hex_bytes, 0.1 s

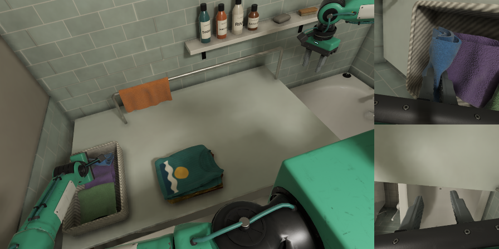R 424 534 732, 0 100 0, -53 0 85, 45. L -497 726 474, -19 74 64, 22 67 -71, 9. Base. Camera 820, -10 74 67, 99 13 0

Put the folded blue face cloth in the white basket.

8008008008008008009717FD84E7EE800800800F39800800800
